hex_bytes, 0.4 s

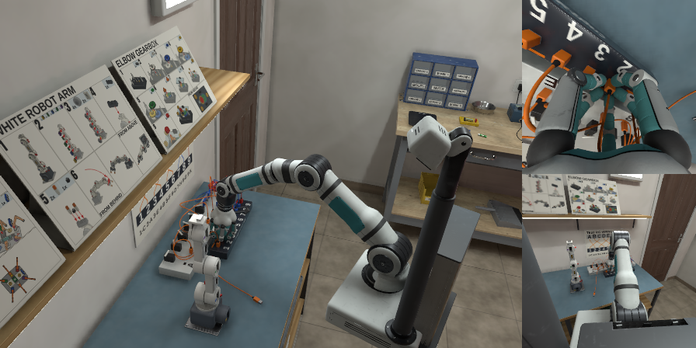R -107 1226 1462, -9 100 2, -55 -3 -83, 20, tips 0 -21 146, 18 -6 145, 9 12 144, -10 14 145, -17 -5 145. Base. Camera 1289, 3 53 85, 100 -5 0

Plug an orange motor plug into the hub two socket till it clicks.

8027FB7DD800800800B908007DE8097FF80880583E8528098037F7804806804803800800800
